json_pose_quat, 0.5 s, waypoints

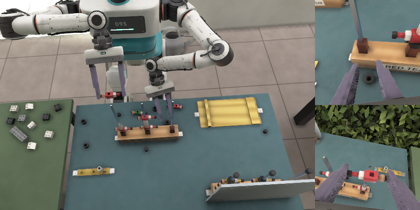R 476 -19 1063, 70 7 -71, 10 -99 0, 82. L 438 183 775, 68 20 -71, 29 -96 1, 37. Base. Camera 943 182 1835, -47 -3 -88, 1 100 -4
{"right": {"position": [0.476, -0.019, 1.063], "rotation": [0.018, -0.924, -0.049, -0.379], "gripper": 0.082}, "left": {"position": [0.438, 0.183, 0.775], "rotation": [0.053, -0.913, -0.137, -0.380], "gripper": 0.037}, "base": [0.000, 0.000, 0.000]}

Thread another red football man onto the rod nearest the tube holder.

{"right": {"position": [0.509, -0.013, 1.065], "rotation": [0.009, -0.924, -0.019, -0.381], "gripper": 0.072}, "left": {"position": [0.437, 0.185, 0.764], "rotation": [0.054, -0.914, -0.137, -0.379]}}
